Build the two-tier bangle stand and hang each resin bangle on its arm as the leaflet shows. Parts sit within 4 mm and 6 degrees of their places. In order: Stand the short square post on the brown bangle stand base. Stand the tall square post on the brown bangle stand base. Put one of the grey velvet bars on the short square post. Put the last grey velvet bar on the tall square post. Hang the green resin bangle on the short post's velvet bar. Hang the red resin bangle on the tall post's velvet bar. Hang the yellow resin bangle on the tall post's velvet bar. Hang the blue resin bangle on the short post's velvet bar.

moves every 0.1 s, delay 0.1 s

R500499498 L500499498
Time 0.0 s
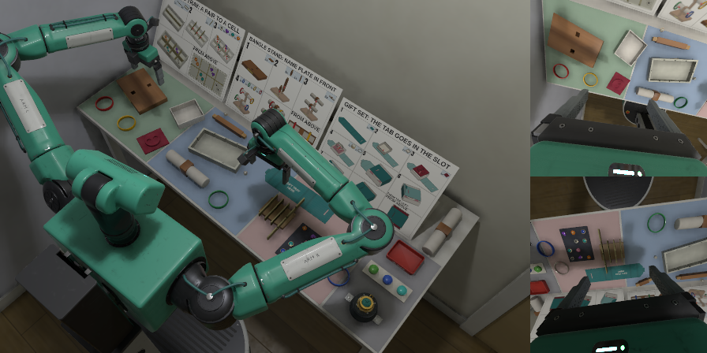C557 R506802448499600500421500561110e565762377 L407792536500600501579500439110e328723486

L501499494
L503499488
L506498476
L509498463
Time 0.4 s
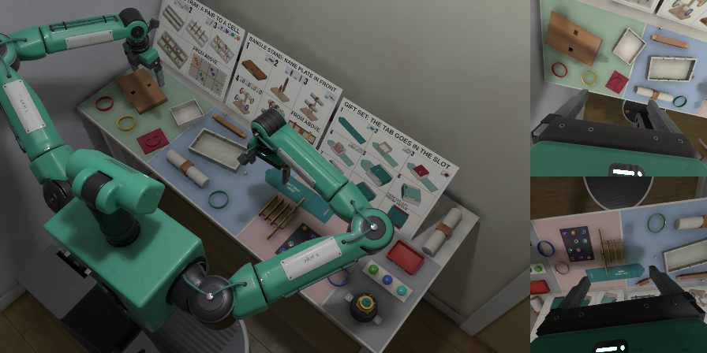C557 R506802447499600500421500561110e565762377 L407792533500600501579500439110e328723486

L511498454
L512499451
L512499450
L512499449
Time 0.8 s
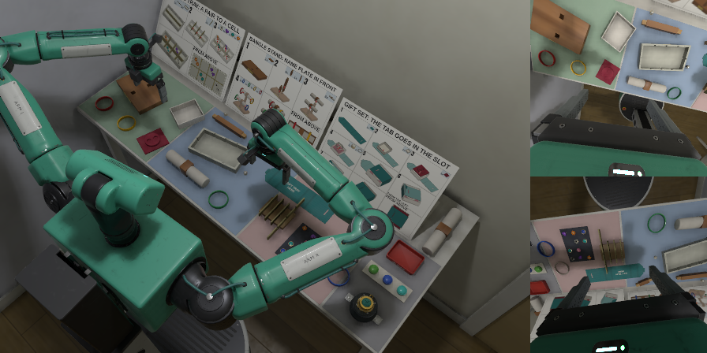C557 R506802447499600500421500561110e565762377 L412792515500600501579501439110e326720482

L512498451
L511499455
L509499464
L506499475
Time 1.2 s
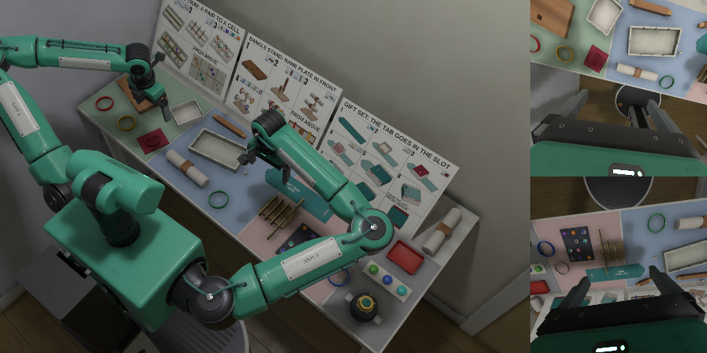C557 R506802447499600500421500561110e565762377 L416792496500600501579501439110e327716479

L503499486
L501499494
hold
hold
hold
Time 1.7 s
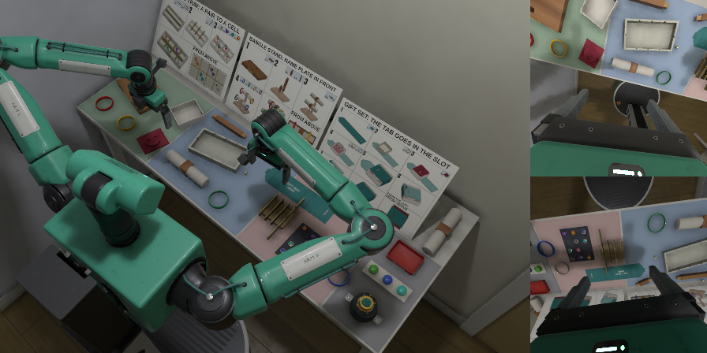C557 R506802447499600500421500561110e565762377 L417792491500600501579500439110e328713478

hold
hold
L500498498
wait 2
L500499498
B501502504
B502506513
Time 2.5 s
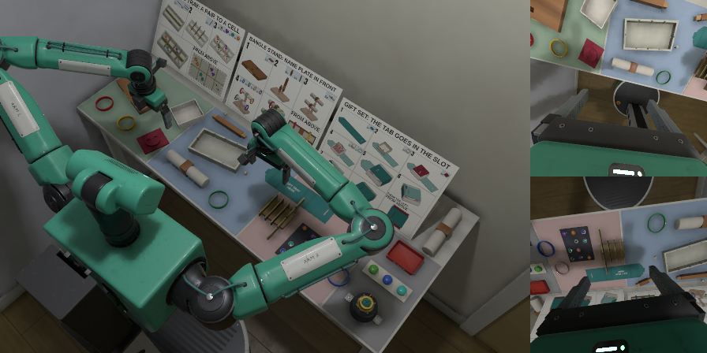C557 R506802447499600500421500561110e565762377 L418791491500600501579500439110e328713478

B504511526
B507517540
B509523552
B510528562
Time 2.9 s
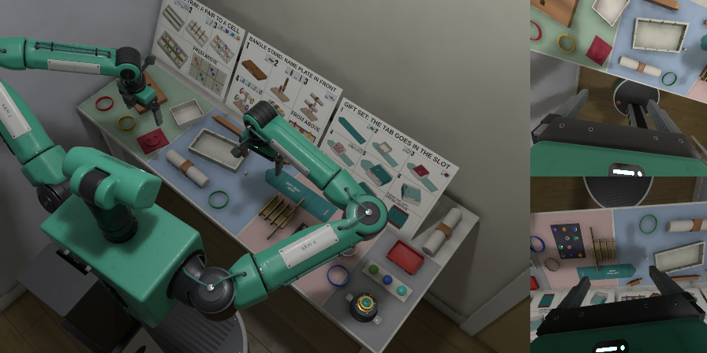C557 R498802457499600500417499556110e561762391 L407791494500600501583501445110e318713476

L498500500 B511531570
R498499499 B511533575
B511534578
B512535579
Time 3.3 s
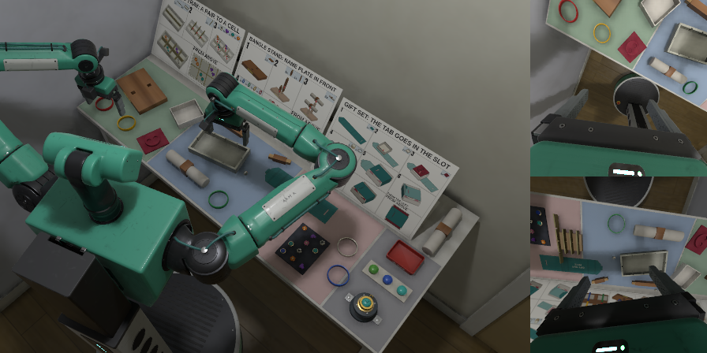C557 R470802483499600499408500538110e545762430 L373792502500600501593500462110e290713466

B512534576
B511532571
B510528565
B509524556
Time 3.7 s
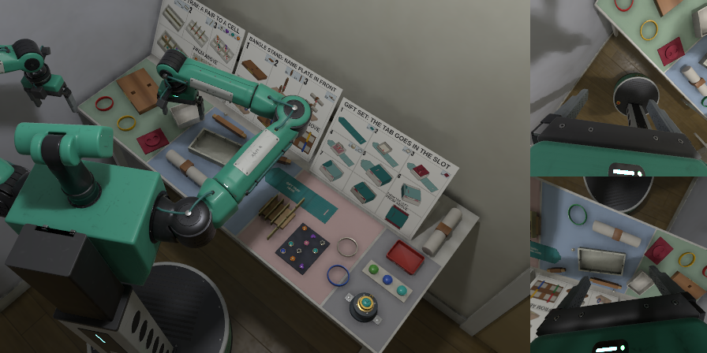C557 R433802504500600499402500517110e518762469 L335792502500600501599500483110e261713448

B507519544
B505514531
B503507517
hold
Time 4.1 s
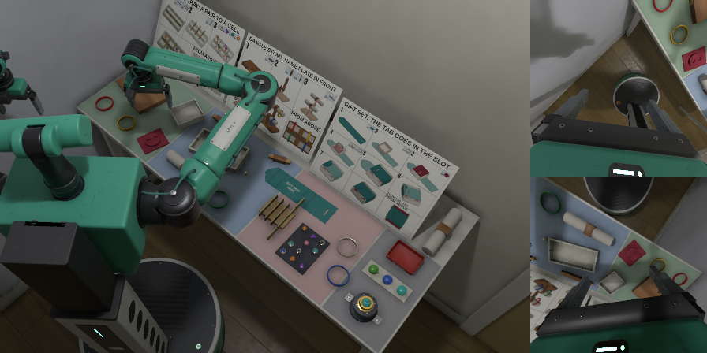C557 R409802513500600499400500504110e498762489 L312792497500600501600500496110e247713434

hold
hold
hold
hold
